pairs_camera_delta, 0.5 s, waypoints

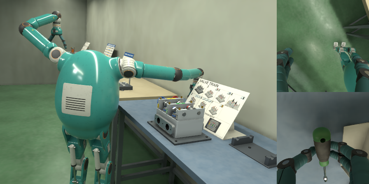R 406 82 1785, -23 97 2, 39 11 -92, 25, tips 0 -22 145, 12 21 146, -12 21 146. L -654 -369 1880, -7 97 24, 98 11 -17, 126, tips 0 75 145, 12 -74 147, -12 -74 147. Base. Camera 1400, 7 -97 -24

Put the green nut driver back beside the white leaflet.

R: position x=+0 y=+9 z=+2 rotation rx=-0.4 ry=-0.1 rz=-0.2 grip=-15 thumb thumb_x=+0 thumb_y=+28 thumb_z=-13 index index_x=+0 index_y=-23 index_z=-9 middle middle_x=+0 middle_y=-24 middle_z=-10 | L: position x=+0 y=+0 z=+0 | base forward=+0 left=+0 turn_left=+0.0
